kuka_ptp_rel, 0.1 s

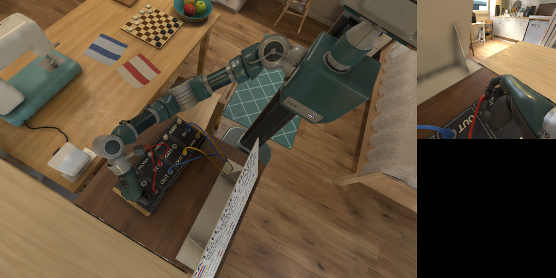R joints 43 37 -13 63 84 -89 -21, 597 -252 75, -31 49 -82, 84 54 1, 0, tips 20 35 104, 22 55 106, 6 44 66, -10 41 59, -21 41 53. Torso joints 653. Base. Camera 616 -125 796, -38 -10 -92, -55 83 13

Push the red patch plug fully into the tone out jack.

PTP_REL {A1 0.67, A2 0.13, A3 -0.03, A4 -0.60, A5 0.06, A6 -0.42, A7 -0.16}
GRIP(4.0)
SET_thumb({thumb_x 0.1, thumb_y -1.2, thumb_z 0.6})
SET_index({index_x 0.2, index_y 1.1, index_z -0.5})
